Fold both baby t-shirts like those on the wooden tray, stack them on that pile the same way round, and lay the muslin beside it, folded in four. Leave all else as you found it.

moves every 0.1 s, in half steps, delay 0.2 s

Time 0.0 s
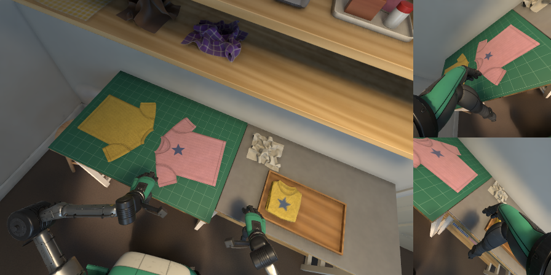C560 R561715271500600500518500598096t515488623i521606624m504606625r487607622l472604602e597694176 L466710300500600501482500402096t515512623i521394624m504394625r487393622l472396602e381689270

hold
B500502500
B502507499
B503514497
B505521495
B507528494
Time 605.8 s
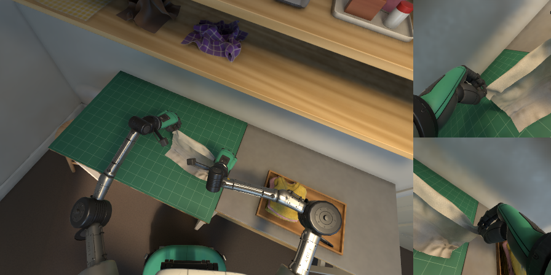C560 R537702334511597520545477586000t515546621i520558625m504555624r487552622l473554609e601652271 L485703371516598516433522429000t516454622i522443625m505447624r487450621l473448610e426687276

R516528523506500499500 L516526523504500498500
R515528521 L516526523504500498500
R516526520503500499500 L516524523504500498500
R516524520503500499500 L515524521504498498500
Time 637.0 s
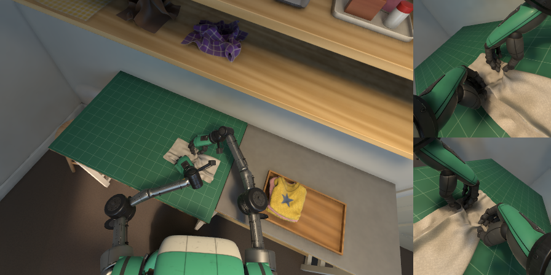C560 R514747362491598482401494515006t517543619i521562623m504567623r488570622l473570609e569705292 L503748343512598517559507420007t517457619i521439623m504432623r488429622l473429609e436727286

Rt498484504i500507502m500503501r500499500l500503500 Lt499508503i500497501m500500501r500503500l500501500
Rt499489503i500504501m500501501r500499500l500501500 L503508499500500500500t499509502i500496501r499500500l500498500
R504508501497500501500i500501501m500501502r500498500 Lt499509502i500496501m500499501r500498500l500496500
R503510499t500498501i500498500m500500501l500498500 L503508499500500500500t500505502i500499501m500501501r500500501l500499500
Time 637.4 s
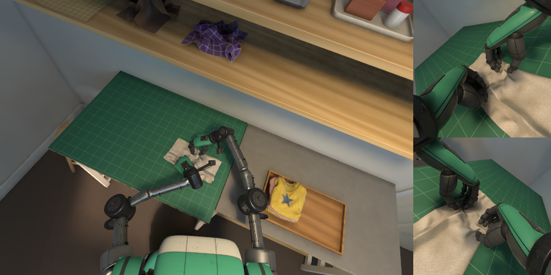C560 R514747362491598483401493515022t515530623i521567625m504567624r488570621l473570609e569705292 L503748344511598517559507420016t516465622i521436624m504433624r488434621l473434609e436727286

R503510499499500502500t500502500r500494500l500495500 Lt500499500m500499500r500504500l500504500
Rt501512497i500494498m500498499r500494500 L503508499500500500500t501492498i500504499m500501499
Rt502521493i500490497m500495498 L503508499t501483495i500509498m500504499r500504500
Rt502521493i500489497m500494499l500498500 L500506500502500501500t502480493i500511497m500506499r500503499
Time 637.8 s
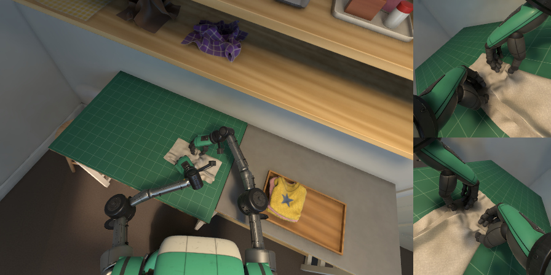C560 R515747362490598482401492515021t515530623i521566625m504567625r488566621l473567609e569705292 L503748343511598518559508420020t515468623i521435625m504433625r488435621l473434610e436727286

R504508501499500502500r500497500l500498500 L501506498t501485494m500505499l500501500
Ri499494499m500496500r500496500l500497500 L503508499502500501500t501491496i500506498m500505499l500503500
R504510501499502502500t501509496i499492498m500496499r500496500l500497500 L503506499t501493498i499506498
R503510499499502502500t501510496m500495499r500496500l500497500 L501506498502500501500
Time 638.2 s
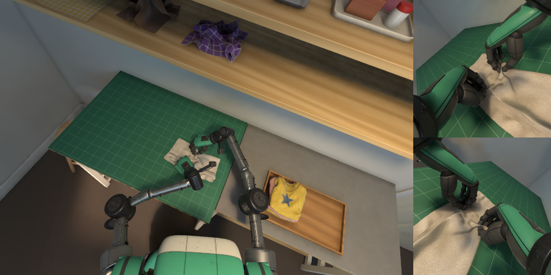C560 R514747362488598483401491514000t516546619i521559623m504562624r488563621l473564609e570706292 L503749343510598519559510420000t516452618i521442623m504439623r488437620l473436609e436727286

R504510501499500502500t501511496i500491497r500496501l500497500 L501506498502500501500t501493498i499507498m500503500l500502500
R504510501499500502500m500495499 L502508501502500501500t501492497i500508498l500503500
R504512501498500503500t501512495i500490497r500497499 L502508501502500501500i500509497m500504499
R506512499498502503500m500494498r500496499l500499500 L503508499503500502500t501492496i500510496l500502500
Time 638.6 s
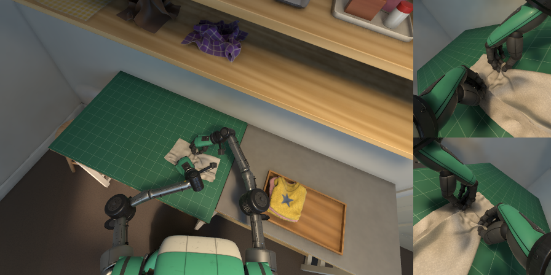C560 R514747362486598483402488514000t516546620i521559624m504561624r488560622l473560609e571706292 L503749343509597521559512420000t516450619i520442624m504441623r488438620l473439609e436727286

R506512499498502506500t501513494i499489496l500498500 L503508499504500505500t501492496m500504499l500502500
R506510502498500506500r500498499 L503508499504500505500
R504510501r500498499 L500508500503500502500
L500508500i499510497
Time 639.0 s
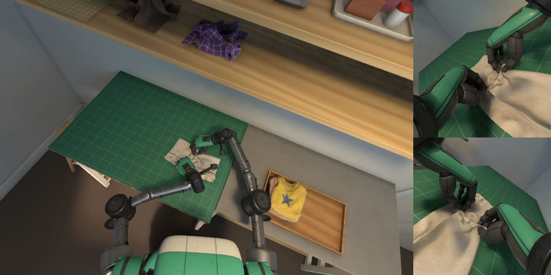C560 R514747362481597484402484515000t516546620i521559625m504560624r488558621l473558609e573708291 L504749343506597524558516420000t516449618i521443624m504442623r488438620l473442610e437727286

R504510501
hold
Lt502492496
Li499511496m501504499
hold
Ri500488496 Ll500501500
Lt502491496
R503504502500502500500 L500502500
R503496502m501494498 L501494498497498501500
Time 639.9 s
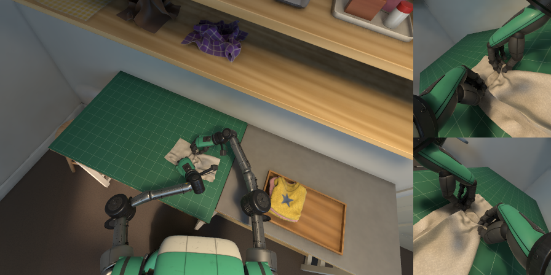C560 R515747362481597484403483514000t516546620i521559625m504560624r488557620l473558609e573708291 L503749344505597526558518421000t516449618i521443625m504443623r488438620l473443609e437727286

R503488502 L501486498
R502478501498502499500t501514494 L500476500t502491496m500503499
R502472501t500507498i499492498m500496499r500501501 L497474498500498500500i500512495l500501500
R502472501500502500500t500501500i499495498m500497499 L498474496
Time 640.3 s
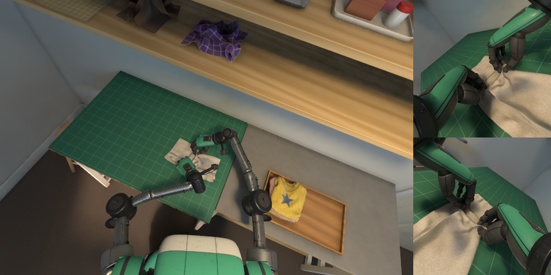C560 R515746363480597484403483515000t516545621i521559625m504560625r488557620l473558609e575708291 L504747343505597525559517421000t515448619i521443625m505445623r488438620l473444609e437726287

R501478503i499495498m500497499l500499500 L499478497
R501482503t500502499i500495498m500497499 L501482498i498511496
R500490500
hold
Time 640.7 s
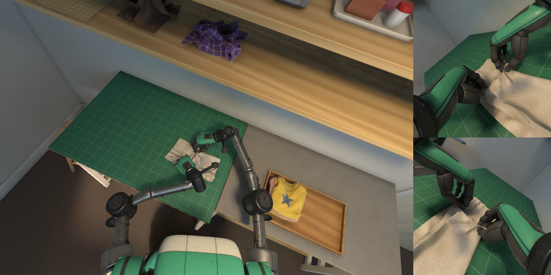C560 R515741363480597484403483517000t516544621i521558625m504559625r488558621l473558609e574705291 L503742343505597525559517421000t515448619i522443625m504445623r488438620l473445609e438724288

L500500500m500503499
Lt503490496i500512495
hold
Lm500503499
Lt503490495m500504499l500501500
Li498513496
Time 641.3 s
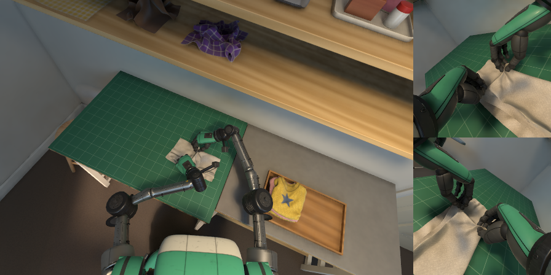C560 R515739363480597484403483516000t516544621i521558624m504559625r488558621l473557609e574705291 L503741343505597525559517421000t515448619i522443625m504445624r488438620l473445609e438724288

Li498513495
Lt503489494m500504498l500501500
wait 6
Lt503489495
hold
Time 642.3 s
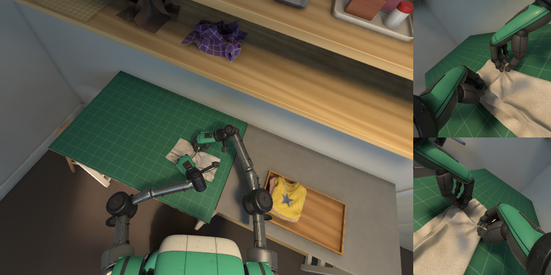C560 R515739363480597484403483516000t516544621i521558624m504559625r488558621l473557609e574705291 L503741343505597525559517421000t515448619i521444625m504447623r488438620l473446609e438724288

Lt500509505i500504500m500501502r500502501l500505500
L500500500498498499500t500518505i500497500m500494502l500495499
R500498500 L498500499l501494500
R500496500 L498498499498498499500t500514502i499497499m500493500r500500501l500489500
L498498499498498499500t500509500i499495500m500494500r500496500l500493500
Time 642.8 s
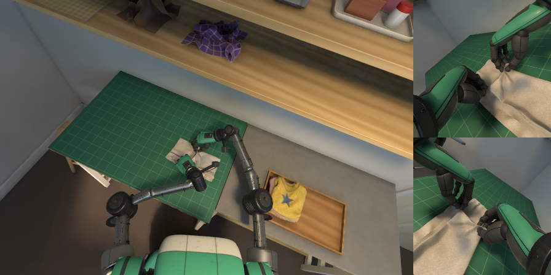C560 R515739363480597484403483516000t516544621i521558624m504559625r488558621l473557609e574705292 L503741343505597524560516422000t515457623i522443625m504445625r488440621l473446609e438724288

R500494500497500501500 L498500499497496498500t500505500i500496500l499494500
R500494500 L498500499497496498500t500508500i500492500m500492500r500493500l500492500e499492504
R500494500497500501500 L498500499497496498500t500505500i500496500m500496500r500496500l500494500e497486505
R501496498 L497500501497496498500t500509500i500492500m500492500r500492500l500491500e497486505
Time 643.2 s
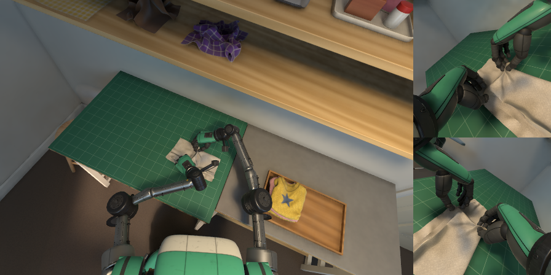C560 R515739363480596482403483517000t516544621i521558624m504559625r488558621l473557609e573704292 L503741343506597522562514423017t515469624i521437625m504437625r488437621l473436609e439724288

R498492499497500501500 L498500499497498498500t500504500i500497500m500497500r500496500l500496500e498488503
R500494500 L498502499497498498500t500508500i500492500m500492500r500492500l500492500e498490503
R500494500497500501500 L498500499497496498500t500504500i500496500m500496500r500496500l500496500e501490503
R501496498 L498502499494496498500t500508500i500492500m500492500r500492500l500492500e502492501
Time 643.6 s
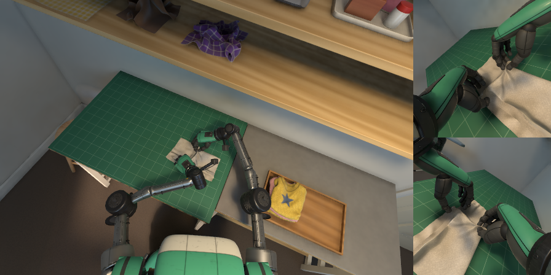C560 R515737363480596481403483517000t516544621i521558624m504559625r488558621l473557609e572704292 L503741343506598520564511424032t515477624i521430625m504430625r488429621l473427609e438722289

R500494500 L500504500t500504500i500497500m500497500r500497500l500497500
R500494500497498501500 L500508500497498498500t500508500i500492500m500492500r500493500l500493500
R500494500 L499510497497496498500r500495500
L498508499497496498500
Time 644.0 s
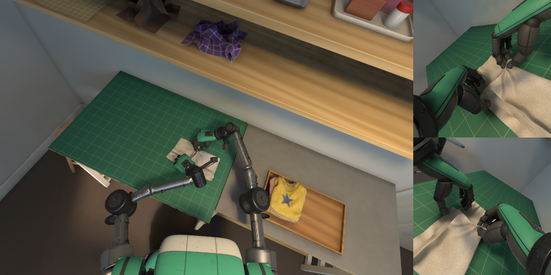C560 R515737363479596480403483517000t516544621i521558624m504559625r488558621l473557609e570702292 L502742343507598517566509425046t514484624i521423625m504423625r487422622l473420609e438720289

R500496500498500499500 L500506500496498499500i500499500
R500496500 L501504498
R498496499 L499504497498500499500
L498502499e496496502
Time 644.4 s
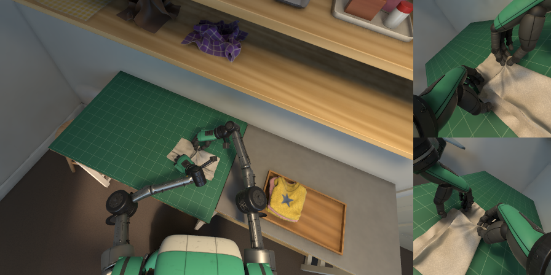C560 R515736363479595478403483517000t516544621i521558624m504559625r488558621l473557609e566700292 L502744343508599514567506426056t514489624i521418625m504417625r487418621l473416609e439721289

hold
R503500499499500502500
hold
hold
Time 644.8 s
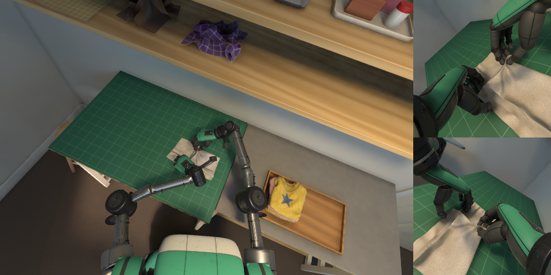C560 R515736363480595478403483517000t516544621i521558624m504559625r488558621l473557609e566700292 L502745342508599514567505426056t514489624i521418625m504417625r487417621l473416609e438721289

hold
hold
L502500501500498500500
L503502502501496503500t501499500r500501500
L507502504501496503500i500501500m500501500e509488504
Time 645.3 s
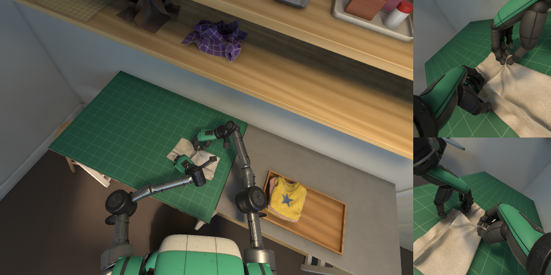C560 R515736363479595477403483517000t516544621i521558624m504559625r488558621l473557609e566700292 L502745342508599514567505426056t514489624i521418625m504417625r487417621l473416609e438721289

L506504506501496503500t500496500i500503500m500503500r500503500l500502500e508486505
R498498499 L504502505501496503500t500496500i500502500m500501500l500503500e507488504
L503504502t500489500i500505500m500502500r500504500l500505500e507494504
L503500502t500497500m500504500r500503500l500502500
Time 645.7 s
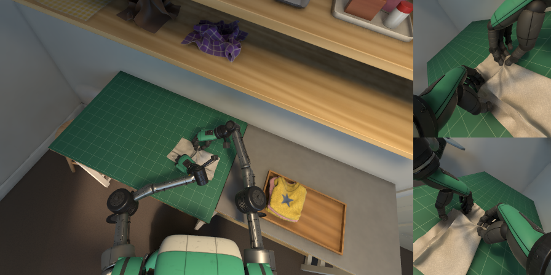C560 R515735363479595477403483517000t516544621i521558624m504559625r488558621l473557609e565700292 L503745344506599515570506428053t515487624i521420625m504419625r487419622l473417610e440719290

Lt500496500i500503500m500502500r500505500l500505500
L500498500502500501500t501490498i500507499m500505499
Lt500497500i500504500m500504500r500504500
Li500504500m500504500r500503500l500503500
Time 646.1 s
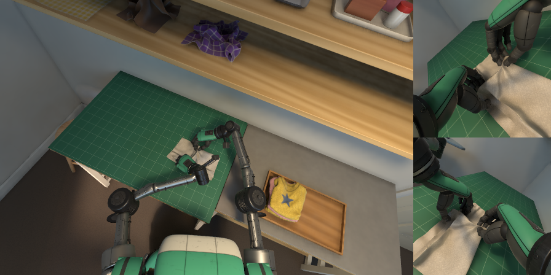C560 R515736363479595477403483517000t516544621i521558624m504559625r488558621l473557609e565700292 L504746344505599515570507429043t515481624i521424625m504422625r487424622l473422610e441718290

L501498498502500501500t499500501i500503501m500504501r500505500l500504500
Lm500504500
L501500498501500503500t500497500i500504500m500505500r500505500l500504500
L500500500t500497500i500504500m500505500l500504500
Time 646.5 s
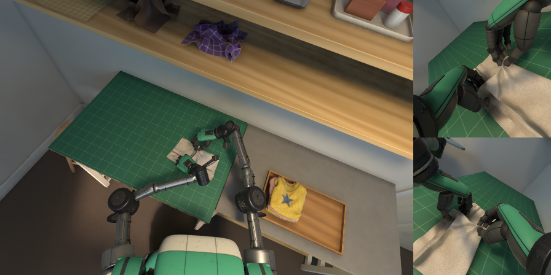C560 R515736363479595477403483517000t516544621i521558624m504559625r488558621l473557609e565700292 L504746344504599516570508429034t515477624i521429625m504427625r488429622l473426609e441718290

L500498500502500501500t500497500i500505500m500505500r500505500l500505500e499492502
Lt500497500i500504500m500505500l500504500e497490501
L498498499502500501500t500496500i500505500m500505500r500505500l500505500
Lm500505500
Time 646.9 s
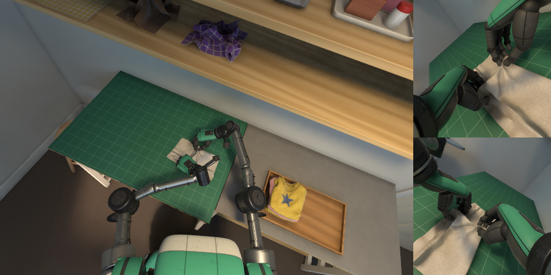C560 R515736363479595477403483517000t516544621i521558624m504559625r488558621l473557609e565700292 L504746344503599517570510429024t515473624i521434626m504433625r488434622l473432610e441717291

L501500498502500501500t500496500i500505500m500505500r500505500l500505500
Lt500496500m500504500
L501500498501500503500t500496500i500505500m500505500r500505500l500505500
Lt500496500
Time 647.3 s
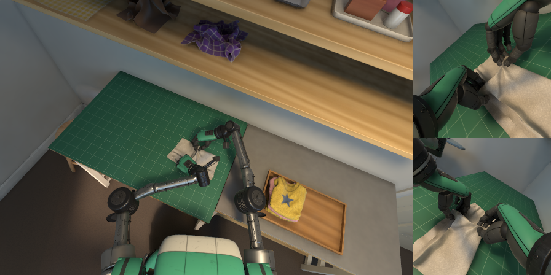C560 R515736363479595477403483517000t516544621i521558624m504559625r488558621l473557609e565700292 L504746344503598518570511429015t515469624i521440626m504439625r488439622l473437610e441717291

L500498500502500501500t500496500i500505500m500505500r500505500l500505500e498492503
L500498500t500496500i500506500m500505500r500505500l500506500
L500500500502500501500t500496500i500507499m500505500r500505500l500506500
Lt500495500i500507499m500505500r500505500l500506500
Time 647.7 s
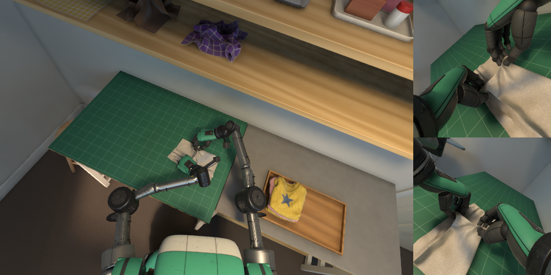C560 R515736363479595477403483517000t516544621i521558624m504559625r488558621l473557609e565700292 L504746344501598518570512429005t515464624i521444626m504445625r487445622l472442610e441716291

L501498498502500501500t500495500i500507498m500506500r500505500l500506500
Lt500493499r500505500
Lt500491497m501503498
Lt501480494i498511496m501506497
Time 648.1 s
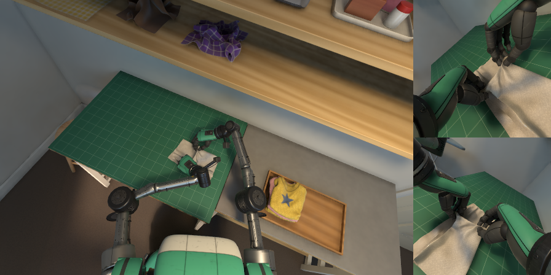C560 R515735363479595477403483517000t516544621i521558624m504559625r488558621l473557609e566700292 L504745344501598519570513429000t515464626i522448626m503449627r487451622l472450610e441716291

Lt502472488i498516493m501508495
Lt503470487i498518492m501509495
hold
hold
L498500499
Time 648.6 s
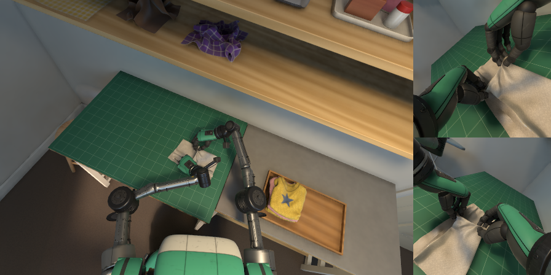C560 R515736363479595477403483517000t516544621i521558624m504559625r488558621l473557609e566700292 L504745344501598519570513429000t515462625i521448626m504450626r487453622l472451610e441716291

hold
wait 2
R503490499501502498500 L501490498502500501500e499486502
R503482499502506497500 L499482497e496478502
R504478498502508497500 L499476497503502499500e493478503
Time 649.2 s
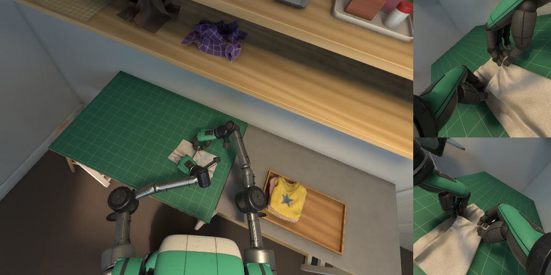C560 R515736363479595477403483517000t516544621i521558624m504559625r488558621l473557609e565700292 L504746344501598519569513429000t514462625i518447626m505450626r487453622l472451610e441716291

R503478495501508498500 L498476496503502499500e493482503
R505476496501508498500 L498474496503502499500e493480503
R505474496501508498500 L498470496503504499500e493478503
R506472494502508501500 L498468496503504499500e493480500
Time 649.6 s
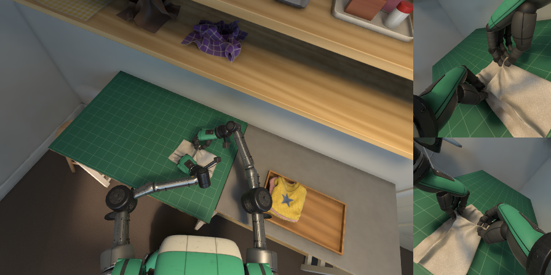C560 R516732363480596479404484521000t516544622i521558624m504559625r488558621l473557609e573701292 L504741344501598521569515429000t515462625i518447626m505450626r487453622l472451610e440711292

R504470493502510501500t500504499 L498466496503504499500e493480500
R505466492500510500500t500505499i499495499m500497499r500499500 L499462494502506501500e493476500
R507468490500510500500t500504499m500498499 L499464494500508500500e490470501
R507464490499510502500 L498460496500508500500e487458498
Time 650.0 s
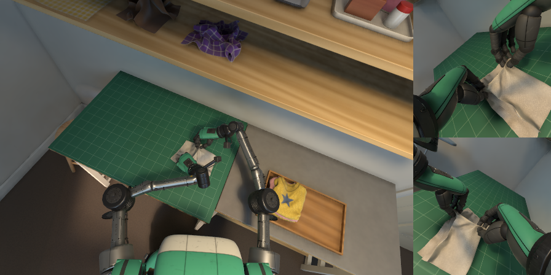C560 R517726362479596482405484527000t516544622i521558624m504559625r488558621l473557609e580700291 L503735343502597523567516428000t515462625i518447626m505450626r487453622l472451610e438707292

R507464490499512502500t500506498m500497499l499499500 L498458496500508500500e485452497
R508462488500512500500t500504498 L500456493500512500500e484450495
R507464485500512500500 L498456492500514500500e481452492
R507462485500514500500 L497454493500516500500e480450490
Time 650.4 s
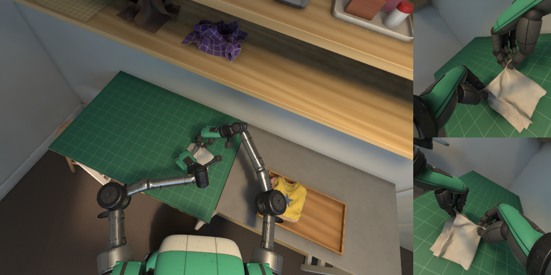C560 R518719360477596483408484535000t516544622i520558625m504559625r488557621l473557609e586699289 L503727343503597523563516424000t515462625i518447626m505450626r487453622l472451610e436699292

R508464484500514500500 L497454493500516500500e477454488
R508460484500516500500 L497452493500518500500e477454485
R509462482500516500500e533480486 L498454492498520499500e477464485
R510462480500518500500 L498454492498520499500
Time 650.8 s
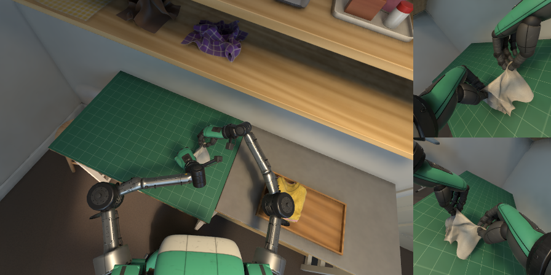C560 R520711357476596485411484544000t516543622i520557625m504558625r488557621l472556609e593697287 L503717341505597523554517417000t515462625i518447626m505450626r487453622l472451610e432689290

R510462480502520501500 L499456490500520500500
R511462479502520501500 L499458490500522500500
R511462476500520500500t501508498i500494498r500499500 L499460490501522498500
R511464476500522500500t501506498i500495498 L498460492503522499500
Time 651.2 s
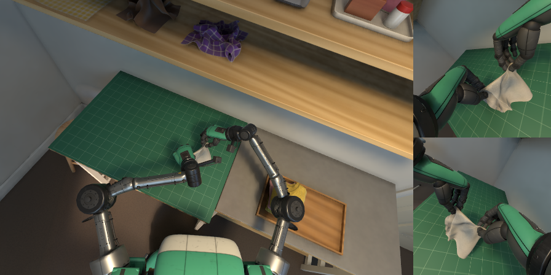C560 R521703353474596489418484555000t516543622i520557625m504558625r488557621l472556609e600693284 L502708340509597522541516410000t515462625i518447626m505450626r487453622l472451610e427683287

R511466476502522501500t501509497i500494498m501497499 L499460490502524501500
R511466476501522503500t501511495i500492497m501495498r500499500 L501460491502524501500
R511466476499522502500t501514495i500491497r500498499 L501462491500524500500e482492488
R510468478500520500500t502516493i499489496m500494497 L502466494501524498500e483488486
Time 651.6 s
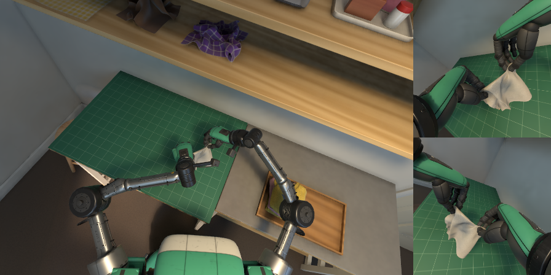C560 R524696348472596494428483567000t516543622i521557625m504559625r488556621l472556609e607690279 L503700338512597521526517405000t515462625i518447626m505450626r487453622l472451610e423681285

R507472478500520500500t502518492i499488495m500493497r500498499 L502468494501522498500e485496490
R506474480500520500500t501515493i499489496l500499500 L502468494500522500500
R509476482500518500500t501508497i500493497m500496498r500501501 L502472497500522500500
R508474484500516500500t500505498i500494498m500496499 L503472499501520498500e497508501
